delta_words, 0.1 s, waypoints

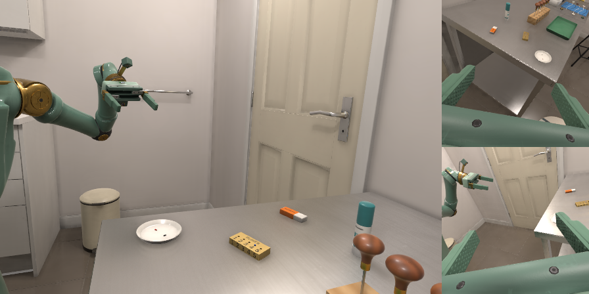R -439 -8 299, 59 18 79, 80 5 -60, 110. L -247 45 798, 66 44 -61, -69 3 -72, 110. Camera 269, 1 19 98, 100 -4 0

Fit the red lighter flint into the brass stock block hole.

R down 58 tipright 1 L right 24 down 87 near 8 tipaway 2 tipleft 4
